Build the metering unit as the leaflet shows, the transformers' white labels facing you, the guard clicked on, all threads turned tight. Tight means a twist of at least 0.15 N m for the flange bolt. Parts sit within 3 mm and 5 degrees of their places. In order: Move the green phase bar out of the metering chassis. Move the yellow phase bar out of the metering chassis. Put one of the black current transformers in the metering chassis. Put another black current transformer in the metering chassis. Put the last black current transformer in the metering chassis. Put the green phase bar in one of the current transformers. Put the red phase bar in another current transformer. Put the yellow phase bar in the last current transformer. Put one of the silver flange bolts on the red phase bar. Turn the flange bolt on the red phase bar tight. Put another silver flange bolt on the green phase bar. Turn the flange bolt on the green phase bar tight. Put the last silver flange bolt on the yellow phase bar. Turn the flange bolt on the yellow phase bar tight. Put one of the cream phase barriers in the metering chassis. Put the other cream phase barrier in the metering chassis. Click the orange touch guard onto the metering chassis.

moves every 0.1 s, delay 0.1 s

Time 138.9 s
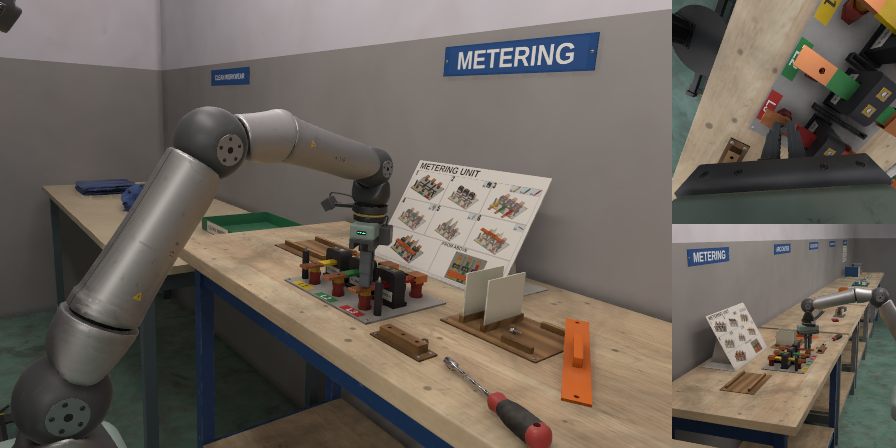C512 R518580502500600500541500591009e457509437

R501500500499555500500
R501500500499555500500
R501500500500555500500
R501500500500553499500
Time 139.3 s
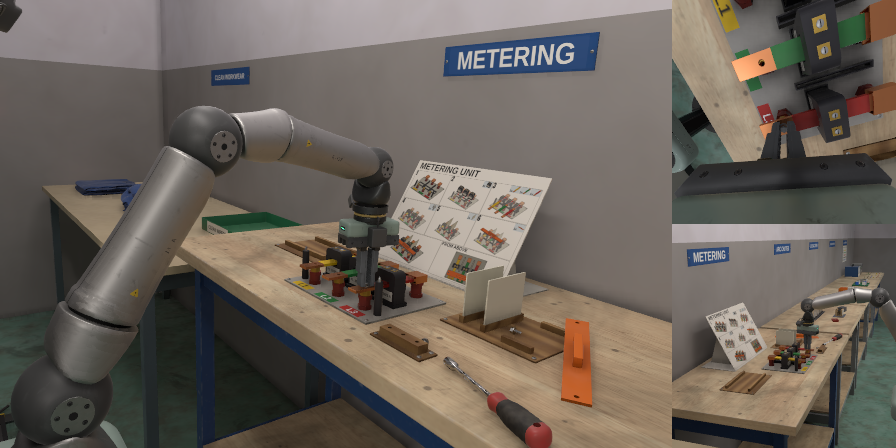C512 R518580502499600500596501529009e454509440

R500500500500546499500
R500500500500533500500
R500500500500516500500
R500500500500505500510
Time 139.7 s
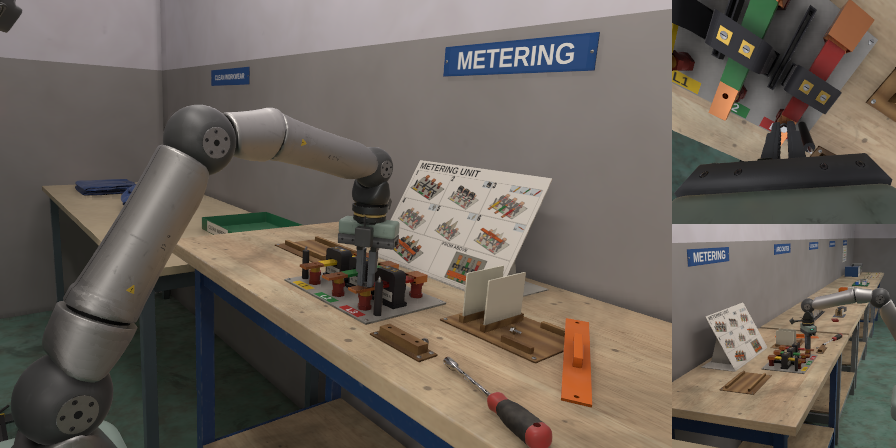C512 R518580502500600500592500461009e451508443

R500500500500501500508
hold
hold
R500500500500493500500
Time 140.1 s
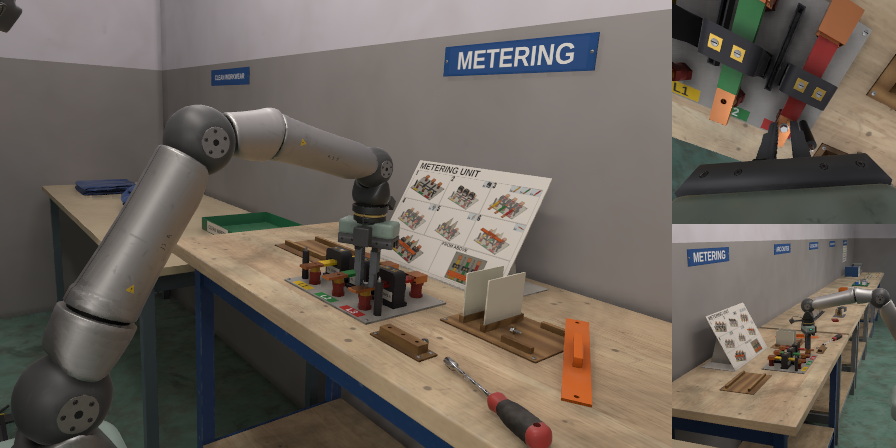C512 R518580502500600500591500459017e451508443

R500500500500479500500
R501500500500465500500
R500500500500454500500
R500500500500447500500e508501492
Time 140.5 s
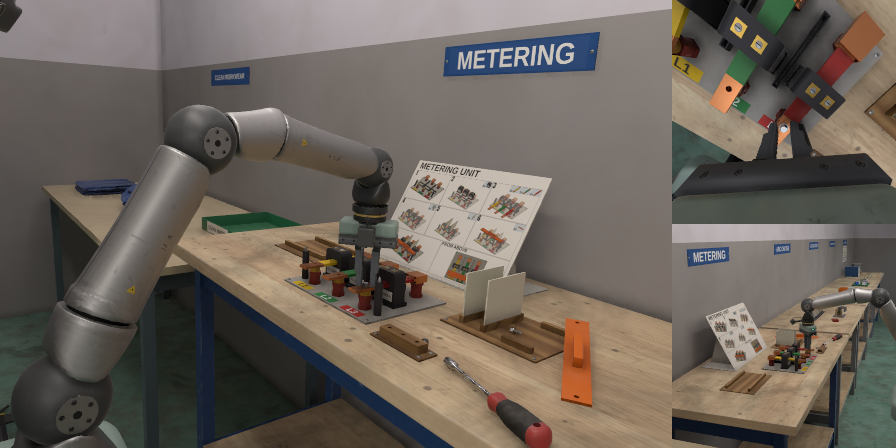C512 R518580502500600500600500497017e453508441

R500500500500445500500
R500500500500445500500
R499500500500444500500
R500500500500444500500
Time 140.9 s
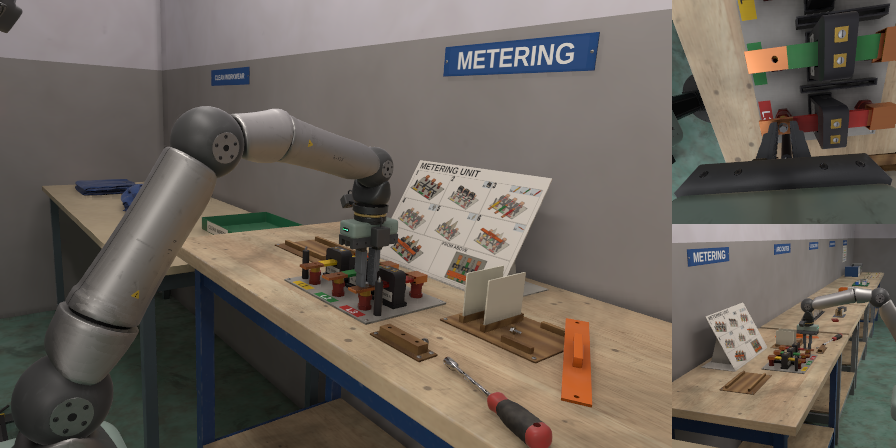C512 R518580502500600500577500564017e455509439

R501500500500445500500
R500500500500445500500
R500500500500445500500
R500500500500445500500e509502491
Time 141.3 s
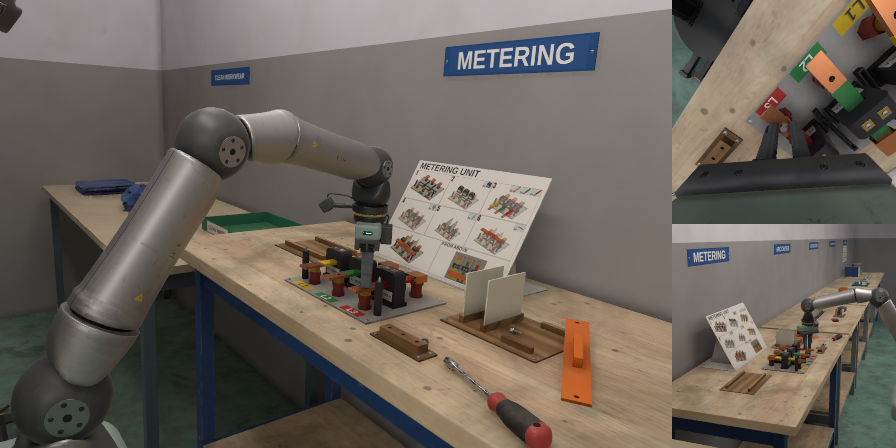C512 R518580502500600500491500600017e458509436

R500500500500444500500
R500500499500444500500
R499500500500445500500
R500500500500445500500
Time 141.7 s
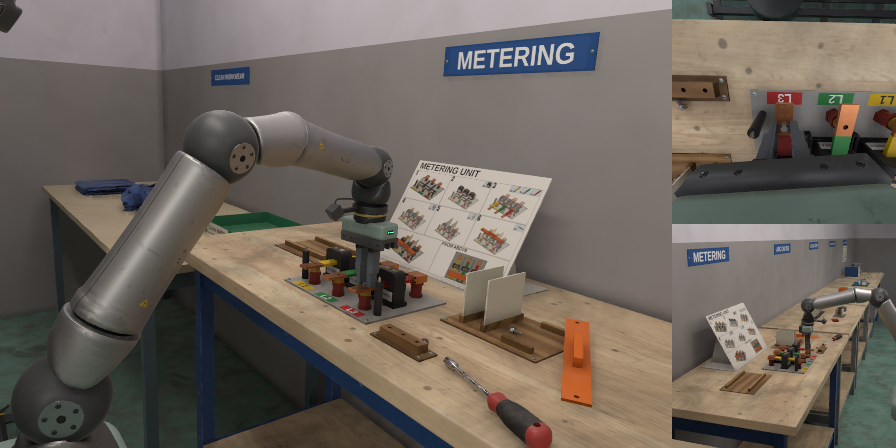C512 R518580502500600500419500559017e462510432

R500500500500445500500
R500500500500444500500
R500500500500444500500e512505491
R501501500500445500500
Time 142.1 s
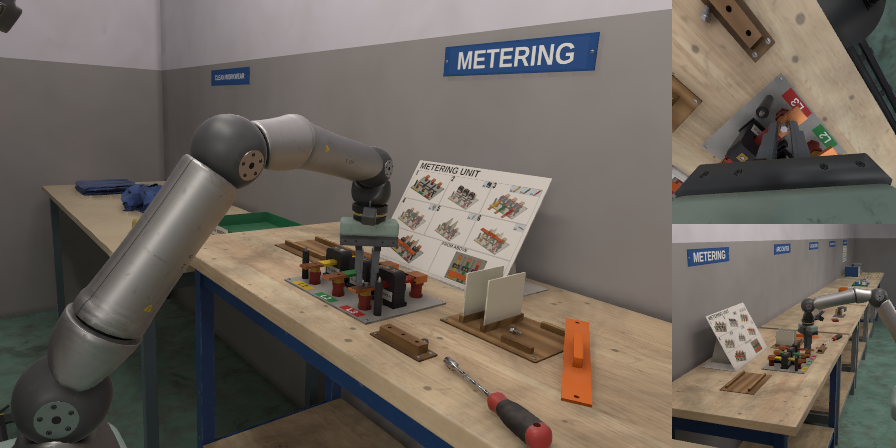C512 R518580502500600500402500478017e466512429

R501500500500445500500
R499500501500445500500
R500500500500445500500
R500500500500447500500
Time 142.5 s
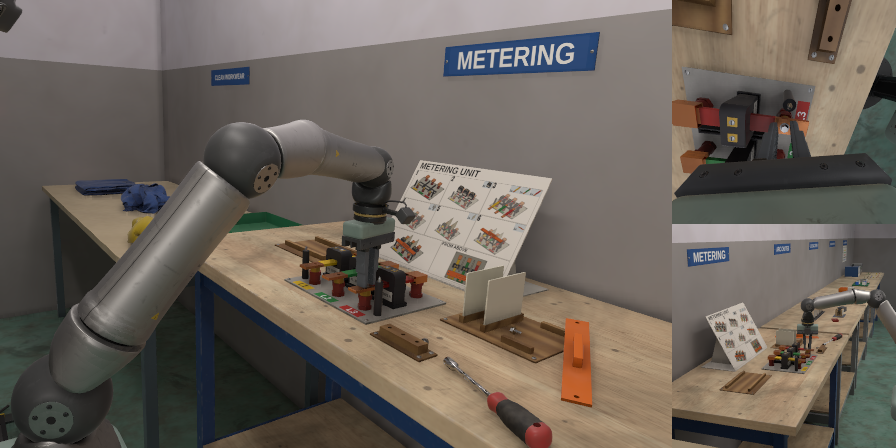C512 R518580502500600500442500418017e470514427

R500500500500455500500
R500500500500467500500e509506493
R500501500500483500500
hold
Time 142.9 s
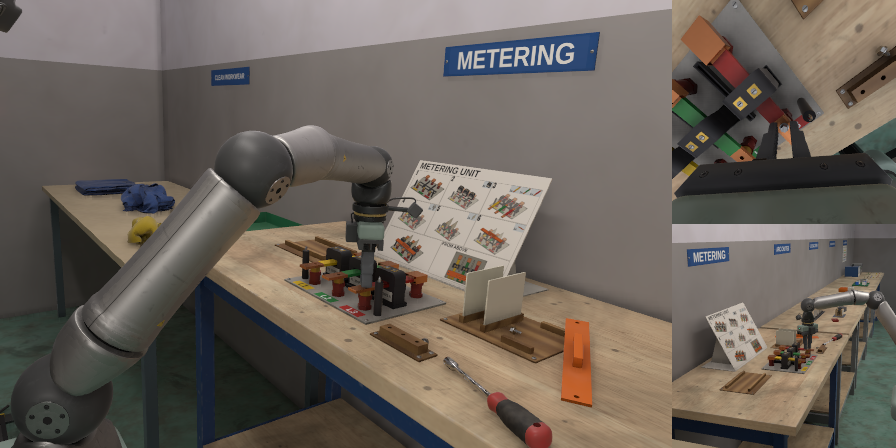C512 R518580502500600500506500400017e474516424

hold
hold
R500500500500500500483
hold
hold
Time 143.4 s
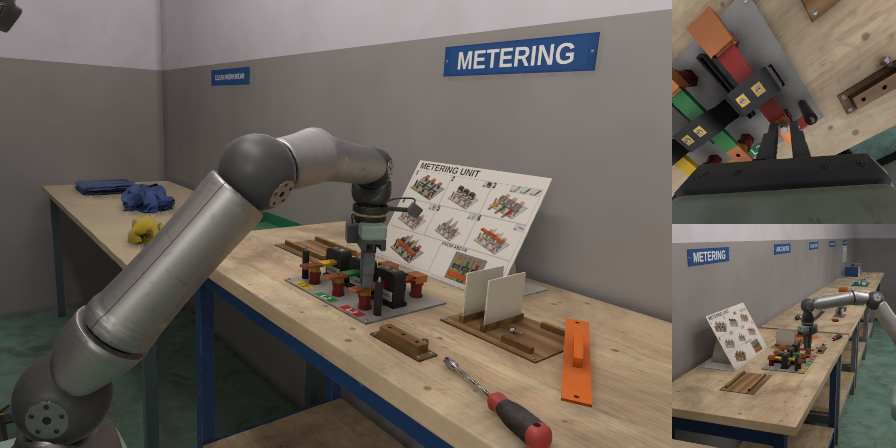C512 R518580502500600500511500401017e475517423

hold
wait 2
R500500500500516500500
R500500500500533500500
R500500500500544500500
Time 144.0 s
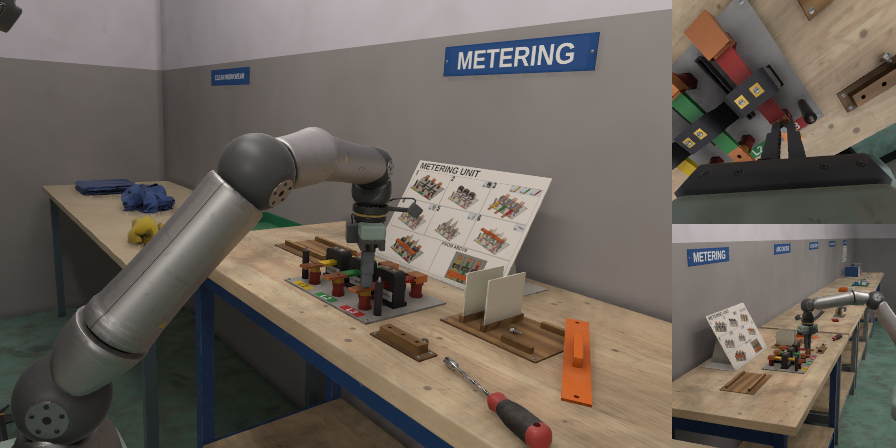C512 R518580502500600500501500400009e474516424

R500500500500550500500
R500500500500553500500
R500500501500555500500
R500500501500555500500
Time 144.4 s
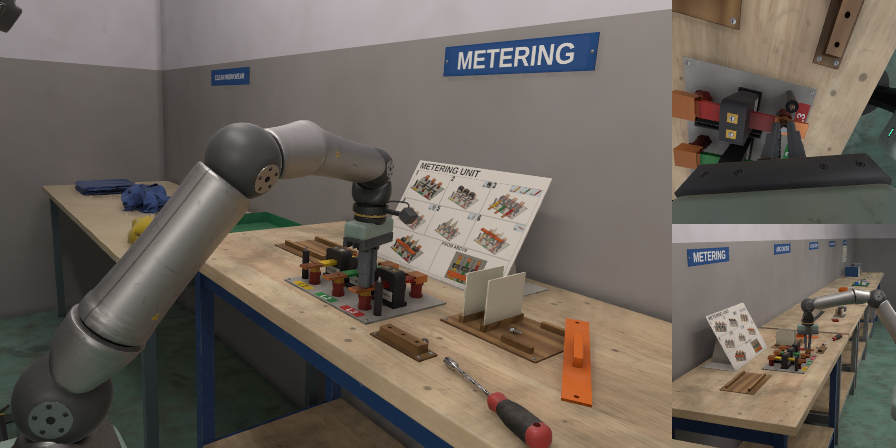C512 R518580502500600500426500433009e468512428

R500500501500554500500
R500500501500554500500e493497506
R500500501500554500500
R501500501500555500500
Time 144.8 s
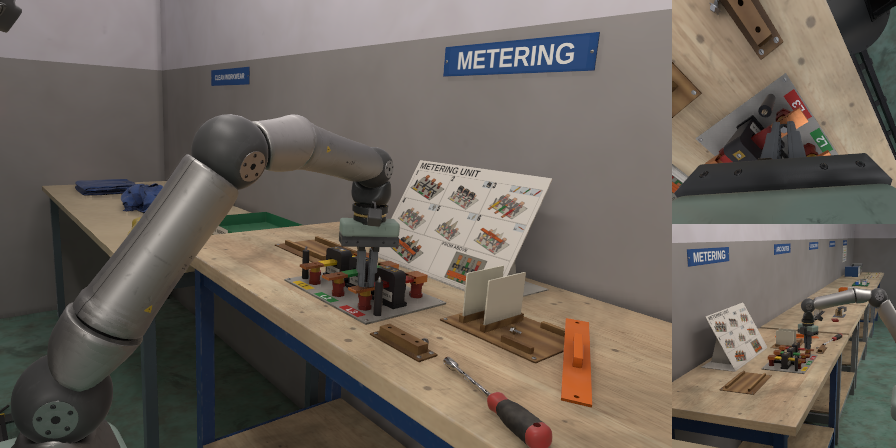C512 R518580502500600500400500500009e464511430

R501500501500555500500
R501500501500554500500
R501500501500555500500
R501500501500555500500
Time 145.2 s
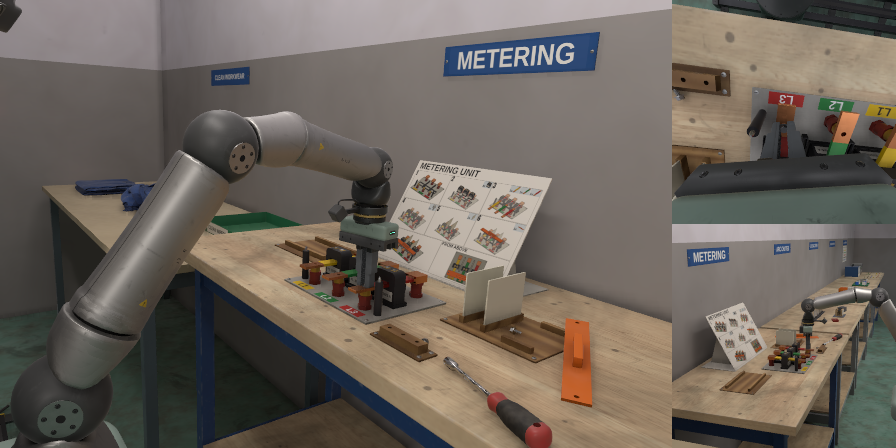C512 R518580502500600500433500574009e461510433

R501500501500554500500
R501500501499554500500
R501500500499554500500e496500505
R501500500500547499500
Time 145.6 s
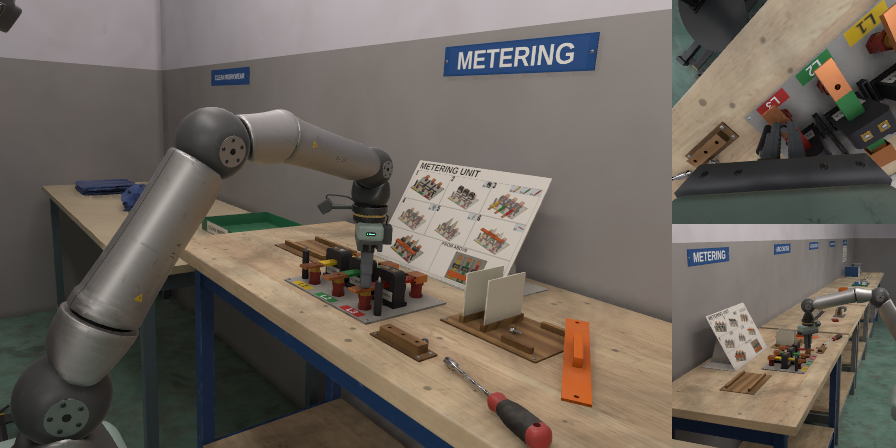C512 R518580502499600500510500599009e457509437

R501500500500539499500
R501500500500535500500
R501500500500533500500
R501500500500532500500
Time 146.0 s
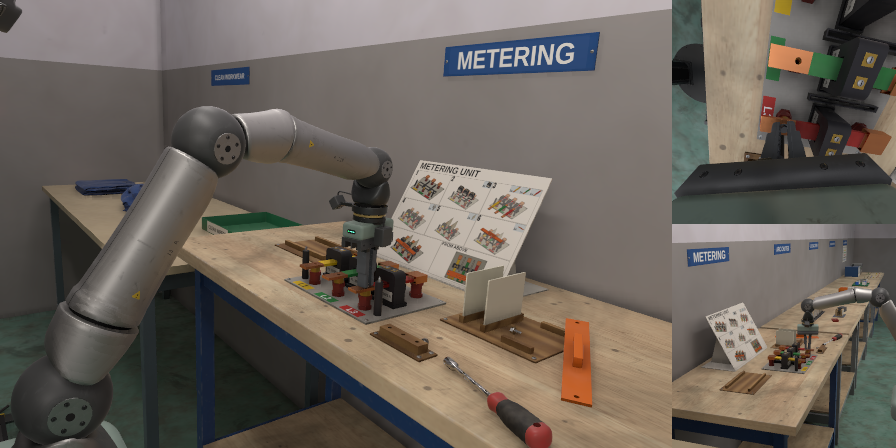C512 R518580502499600500572500570009e455509439

R501500500500532499500
R501500500500531499500
R500500500500527500500
R500500500500516500500
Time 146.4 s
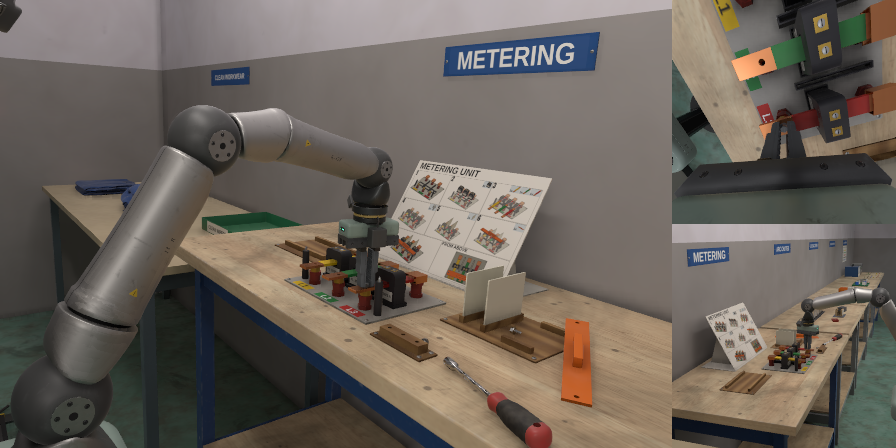C512 R518580502500600500595500530010e453508440

R500500500500506500500
hold
hold
R500500500500500500510
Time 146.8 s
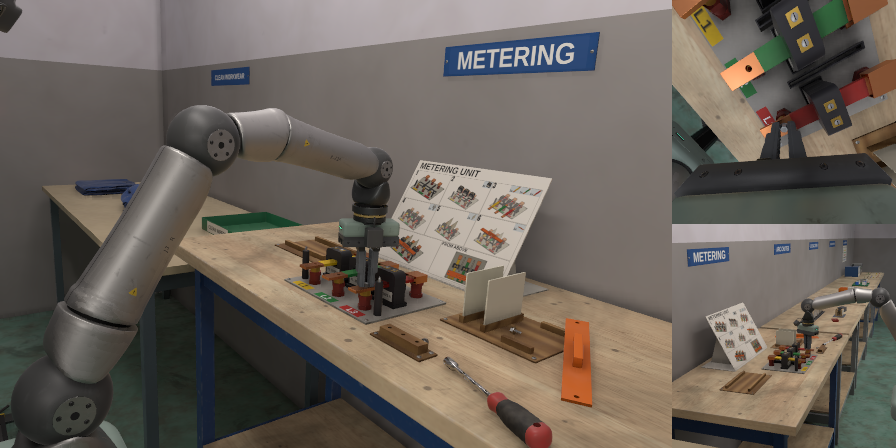C512 R518580502500600500598500521010e453508441

R500500500500500500508
hold
hold
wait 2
R500490500
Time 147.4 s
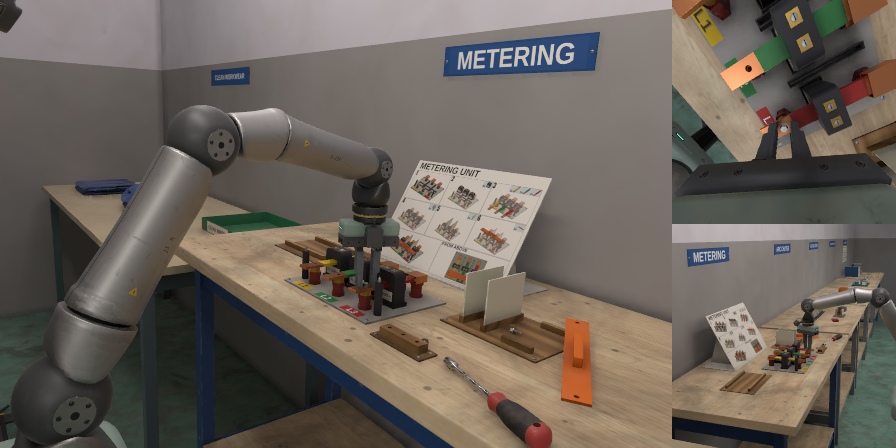C512 R518580502500600500598500521018e453508441

R500479500
R500466500
R503459499501501500500
R517463492505506501500
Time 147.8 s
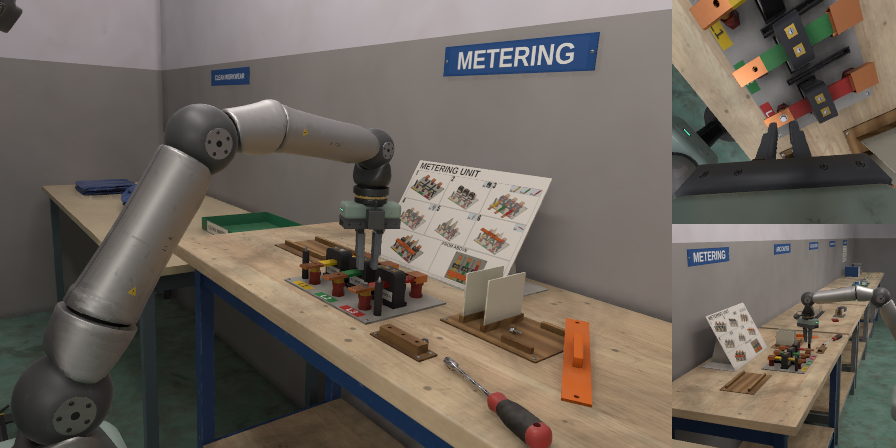C512 R518569502500600500598500521018e453508440

R533472485510512502511
R545485481517518502500
R551495479522523501500
R555499478526527498500
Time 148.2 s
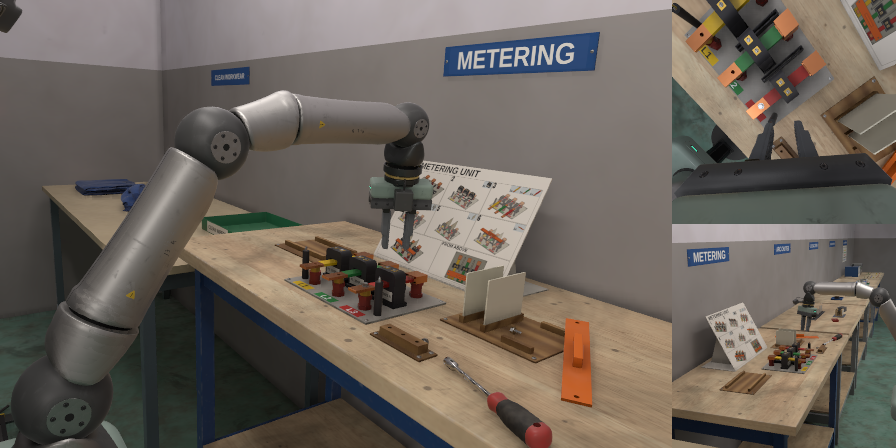C512 R537558494501597524600500494029e459509434

R556498479527529495500
R557496477527529492500e499493472
R558497477526529489500e498494475
R558498475524528487500
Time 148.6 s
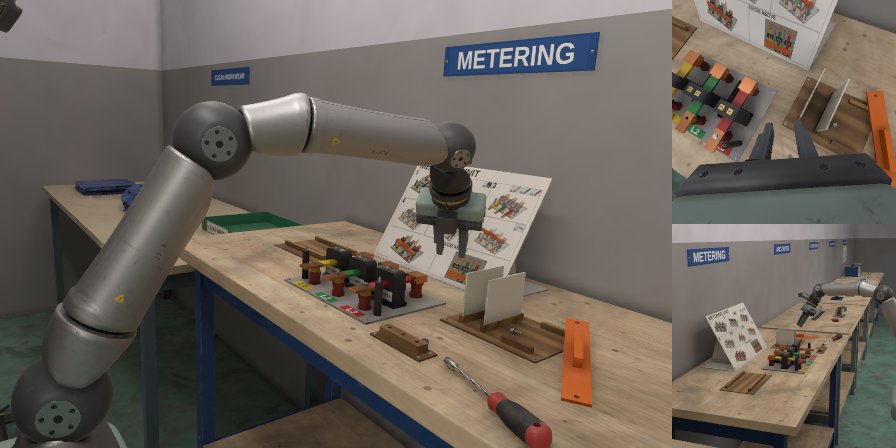C512 R562557484529579555588501452029e460507422

R556503475520525486500
R546520477513518489500
R533537483507511493500
R518544491503505497500
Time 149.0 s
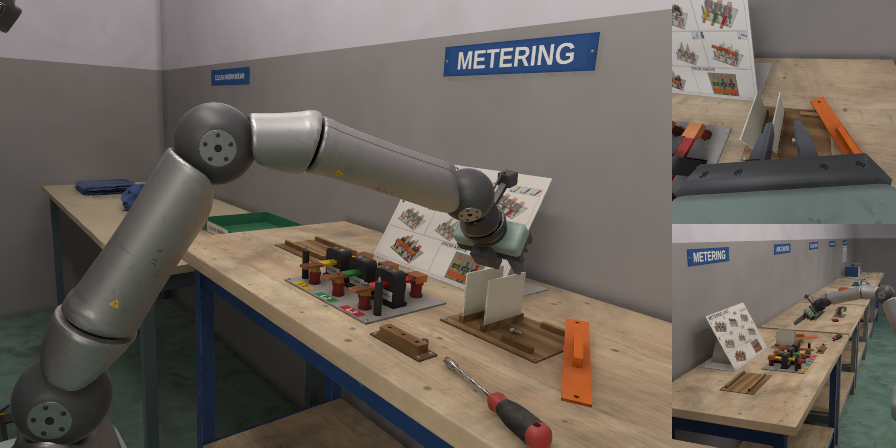C512 R581563475554561558572502431029e462508418

R506542497
R500532500
R500521501
R499510501
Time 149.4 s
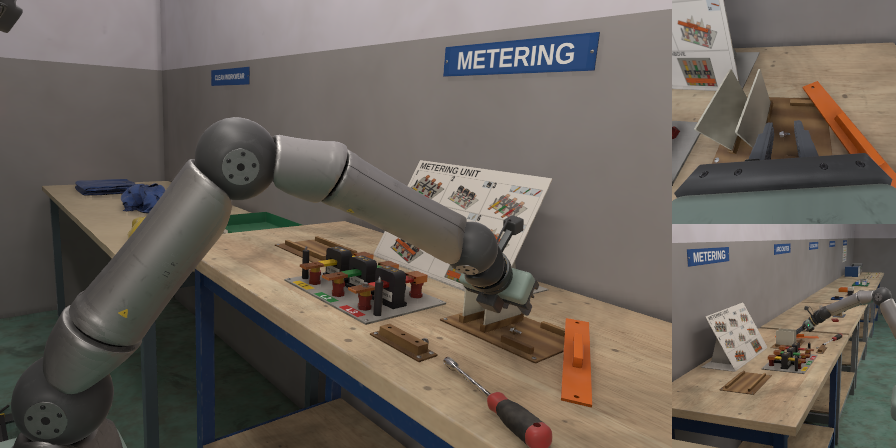C512 R584579474557559558571502429029e469512415

hold
hold
hold
R502506502499500499500
R504511504498499498500
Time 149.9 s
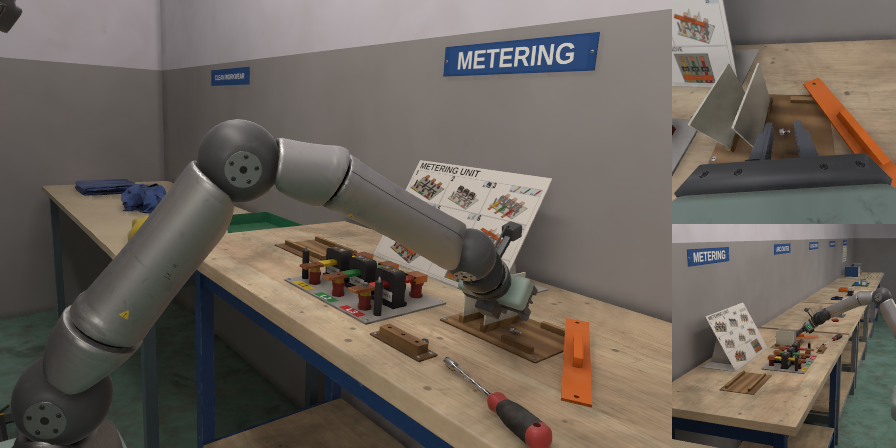C512 R584580474557559557571501429029e471513415

R504514505498499498500
R503513504499499498500
R503512503499500498500
R503509503
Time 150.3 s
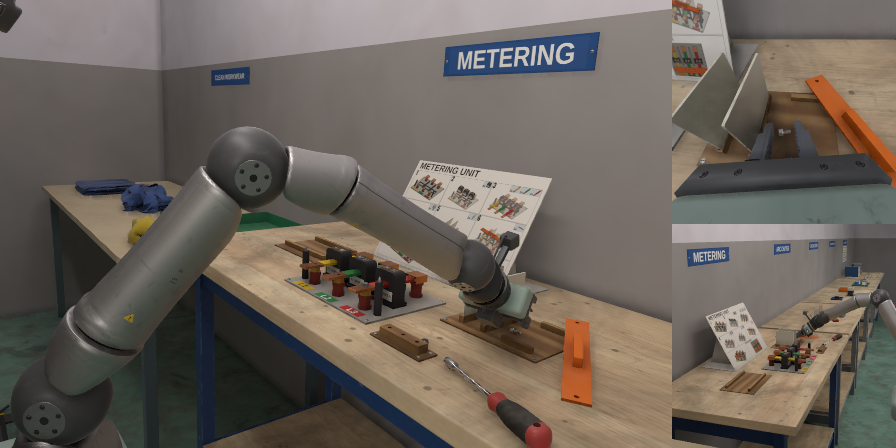C512 R585587476558559557572497430029e474515414

R502507503500500500500
R503507502
hold
R500500501
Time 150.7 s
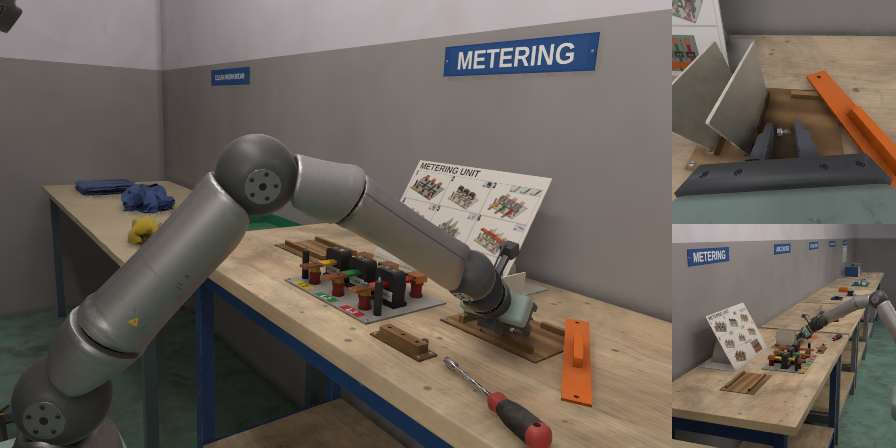C512 R587589477558559557571497430029e476517414

R500499501500500500471
R500500500
hold
hold
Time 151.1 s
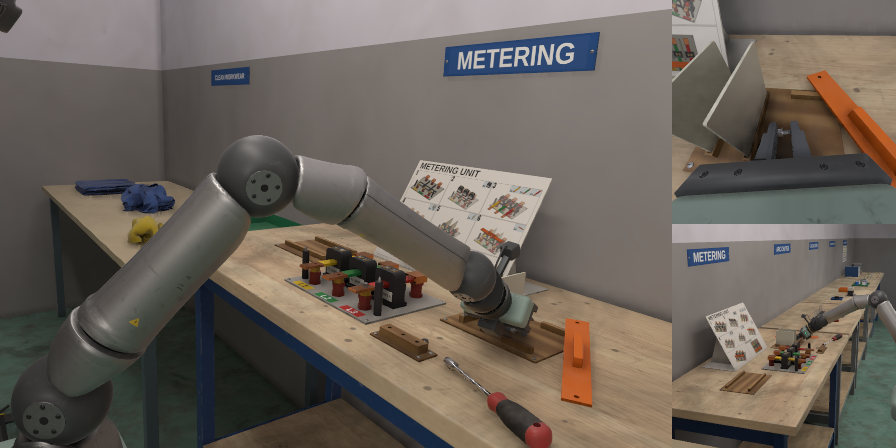C512 R587589477558559557571497430018e476517414

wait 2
R500492500
R499485499500499500500
R492482492500497500500
R486485482501493500500
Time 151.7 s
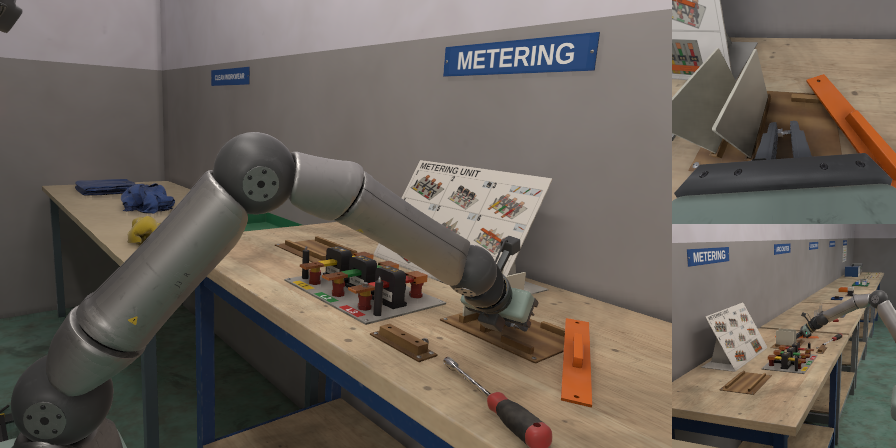C512 R586586477558559557572497430018e475515415

R478491471501487501500
R472500466501482502500
R473506469501483502500e497499472
R478510474501486502500
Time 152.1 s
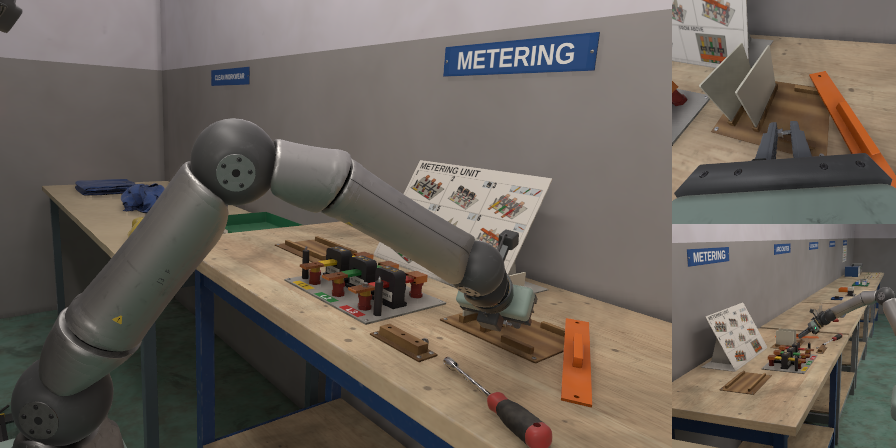C512 R576582464544558568585499447018e469512403

R484511482501490501500
R490508489500494501500
R496505495
hold
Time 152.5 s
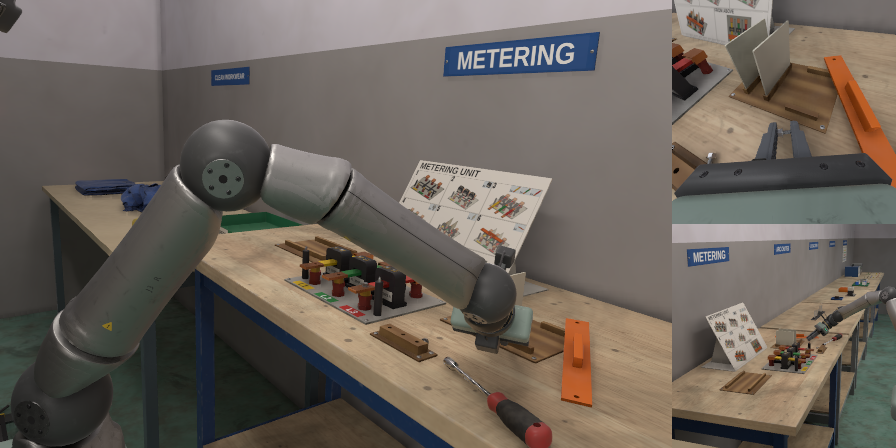C512 R570586457534559574591501458018e470512399

hold
R500500500
hold
R499504500500500499500
R499508500
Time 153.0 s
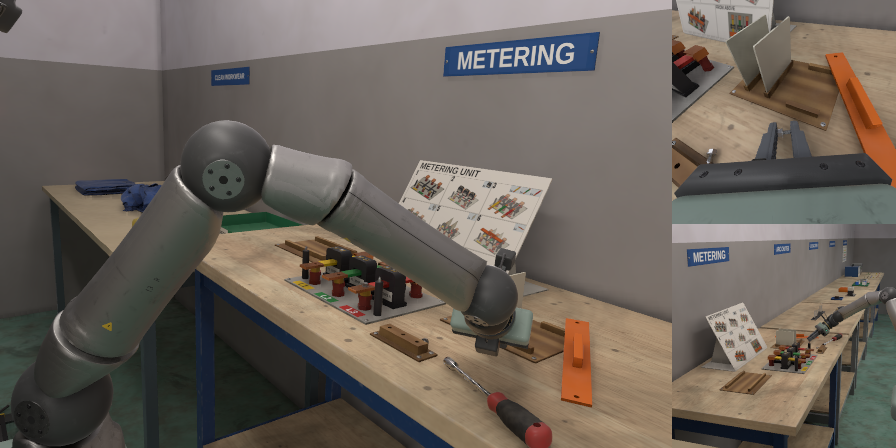C512 R569587457534559573591500458018e470512399

R500508500
R501506500
R500504500
hold
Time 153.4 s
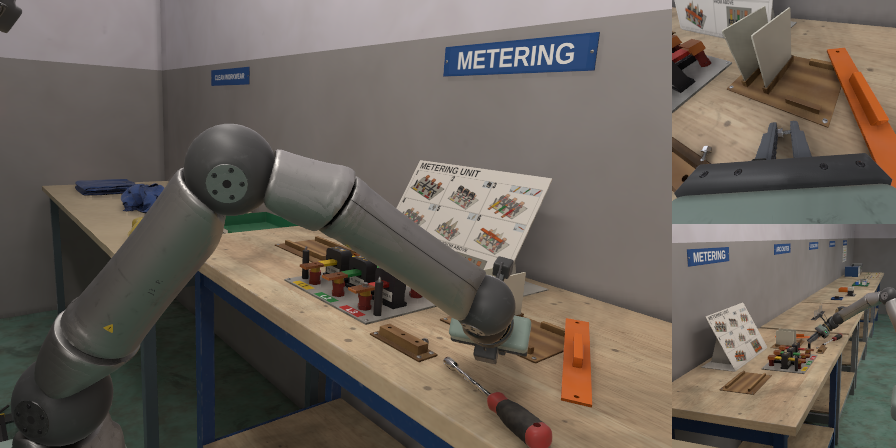C512 R569590457534559574591500458018e471513398

R500501500
hold
hold
hold
R500500500500500500510
